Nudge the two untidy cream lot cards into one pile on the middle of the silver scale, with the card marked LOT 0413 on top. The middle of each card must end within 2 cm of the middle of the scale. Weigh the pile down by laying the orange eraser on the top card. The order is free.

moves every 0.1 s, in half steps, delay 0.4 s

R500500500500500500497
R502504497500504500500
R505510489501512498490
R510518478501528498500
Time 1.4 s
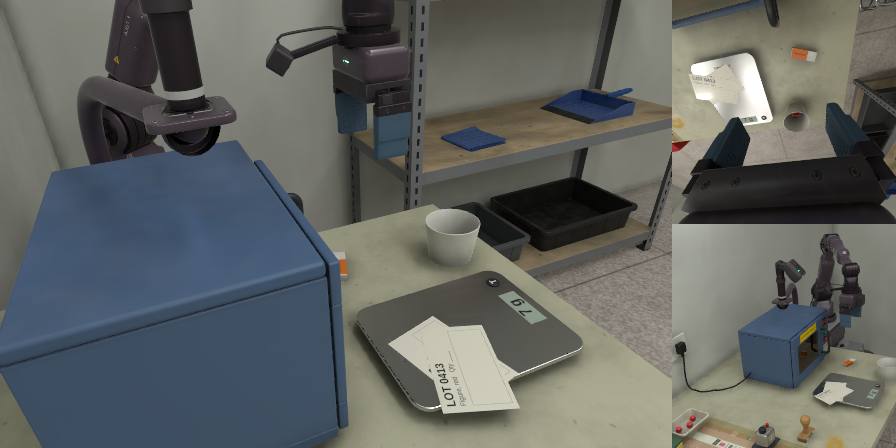C529 R508547391500600500462500593094e444489429

R517530465501542496489
R523538455499552494500
R525542449500560493491
R525544449500562493500
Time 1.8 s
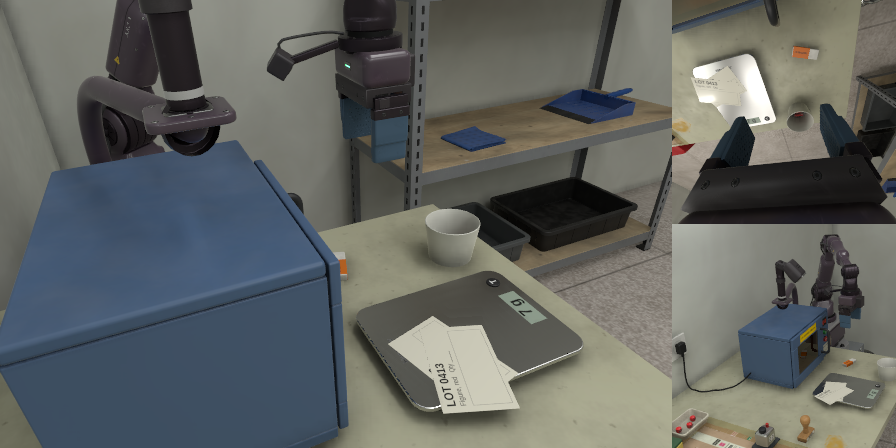C529 R508548389501600500468500595081e444489429

R525544449499562494493
R526544448499562494500
R525544447497562493494
R525544447496560495500
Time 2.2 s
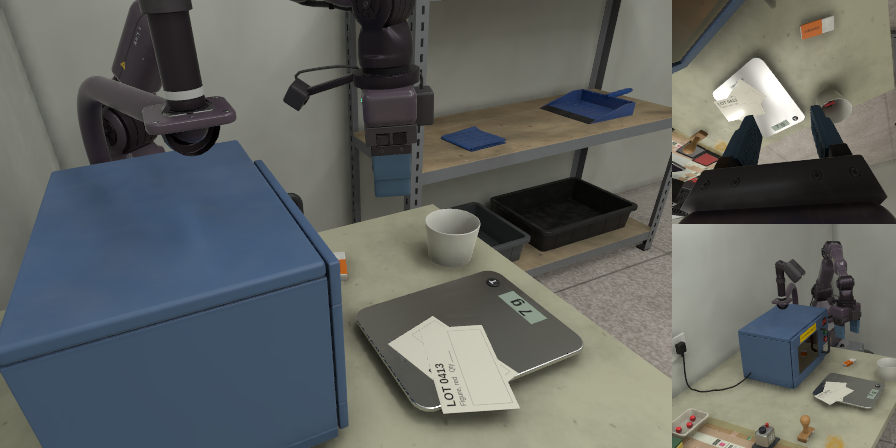C529 R513557380505600500509500600061e451494425

R525544449496560495495
R524544448495562494500
R525542447493562495497
R521544452495556497500
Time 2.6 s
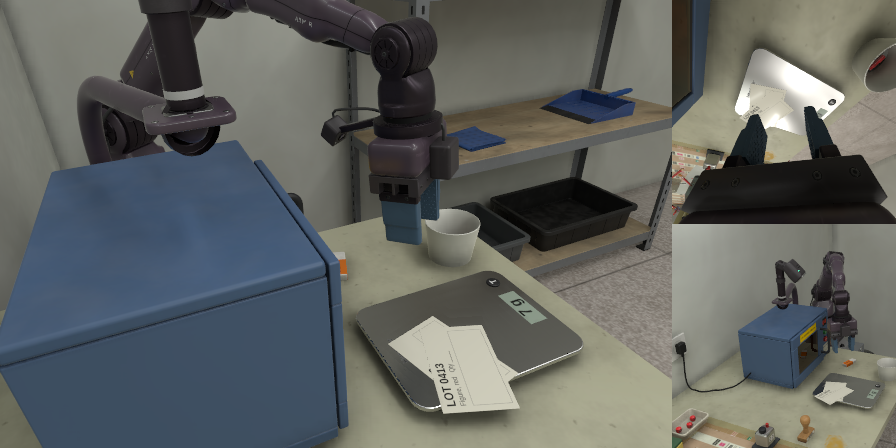C529 R519566368508600495553500585048e458503419

R518548459495548497500
R512544472497534498500
R506534487
R502520497
